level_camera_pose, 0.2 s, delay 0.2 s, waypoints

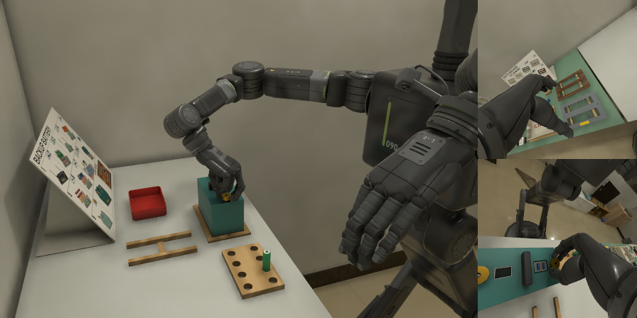R -35 504 871, 0 100 0, 96 0 -28, 21, tips 15 28 124, 24 63 125, 6 64 125, -10 43 56, -22 42 51. L 183 288 393, 0 100 0, 91 0 42, 96, tips 15 12 123, 21 -106 124, 4 -106 125, -13 -107 122, -28 -104 102. Base. Camera 627, 0 42 91, 100 0 0
R491626468500600500596500472021t500500500i500500500m500500500r500500500l500500500 L546572348500600500591500542096t500500500i500500500m500500500r500500500l500500500 B500500500

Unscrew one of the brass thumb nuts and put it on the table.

R491626468500600500584500445028t500496500i500505500m500505500r500499502l500499502
